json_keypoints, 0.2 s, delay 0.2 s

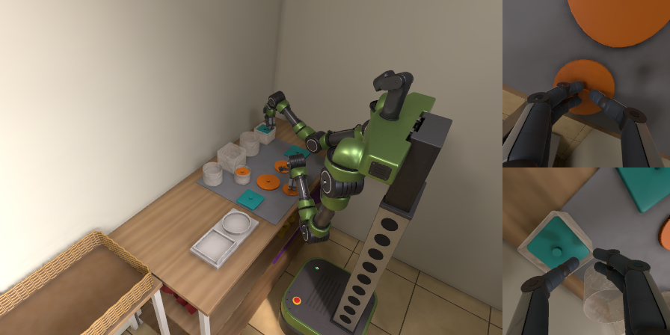R 744 -395 941, 0 0 -100, -82 57 0, 20, tips 0 -19 145, 12 18 146, -12 19 147. L 400 -104 835, 0 0 -100, 43 -91 0, 8, tips 0 12 144, 12 -12 146, -12 -13 145. Base. Camera -120 1135 2009, 42 -66 -63, -82 -57 5
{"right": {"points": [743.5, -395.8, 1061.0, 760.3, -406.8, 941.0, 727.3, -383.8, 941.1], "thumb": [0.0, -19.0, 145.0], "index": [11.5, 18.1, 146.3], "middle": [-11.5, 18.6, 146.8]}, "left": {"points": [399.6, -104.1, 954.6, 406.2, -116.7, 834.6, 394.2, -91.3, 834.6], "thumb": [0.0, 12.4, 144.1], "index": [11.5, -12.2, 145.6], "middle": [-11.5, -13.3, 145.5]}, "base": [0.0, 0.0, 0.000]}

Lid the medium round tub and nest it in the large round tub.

{"right": {"points": [695.4, -341.1, 1035.0, 712.5, -353.3, 915.2, 679.5, -330.4, 914.9], "thumb": [0.0, -19.1, 144.9], "index": [11.5, 17.7, 146.4], "middle": [-11.5, 18.5, 146.9]}, "left": {"points": [412.4, -98.4, 978.3, 417.0, -107.4, 858.3, 408.3, -88.8, 858.3], "thumb": [0.0, 4.4, 140.8], "index": [11.5, -4.5, 143.1], "middle": [-11.5, -9.1, 143.7]}}
